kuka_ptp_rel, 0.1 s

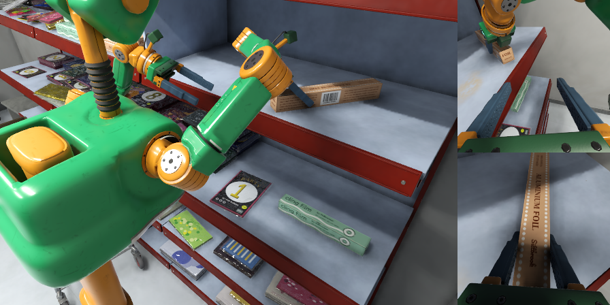R joints 132 18 -119 83 85 -84 -89, 512 -175 452, 59 -42 -69, -56 -83 1, 44. L joints 56 39 -11 139 95 -81 -165, 305 8 487, 30 -87 -38, -94 -33 0, 80. Torso joints 903. Camera -195 -526 820, 61 54 -58, 66 -75 -1

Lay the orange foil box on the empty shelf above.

R: PTP_REL {A1 -0.22, A2 0.14, A3 -0.13, A4 0.41, A5 -0.31, A6 0.23, A7 0.25}
R: GRIP(33.5)
